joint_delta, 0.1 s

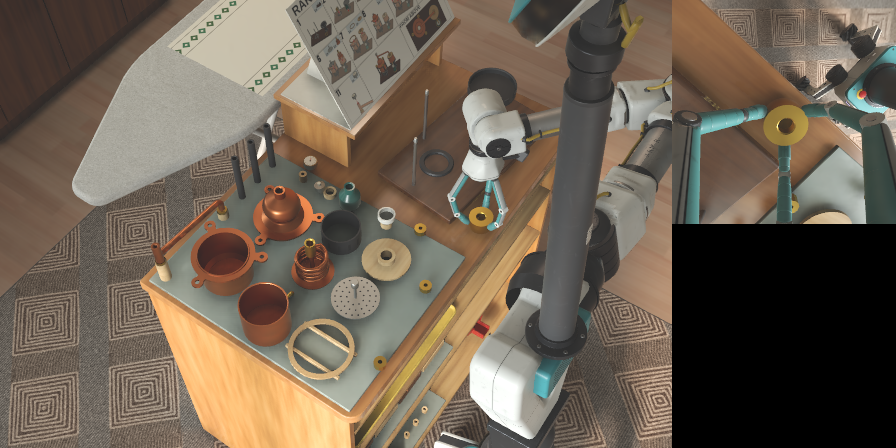R joints 77 97 -82 141 91 -84 -59, 319 -393 25, -12 8 -99, -21 97 10, 44, tips 0 -28 198, 25 15 199, -24 15 198. Torso joints 280. Base. Camera -146 678 1615, 37 -45 -81, -81 -58 -4

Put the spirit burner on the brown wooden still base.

R517505526505533471502485t500516496i478487492m522486492 B500500500
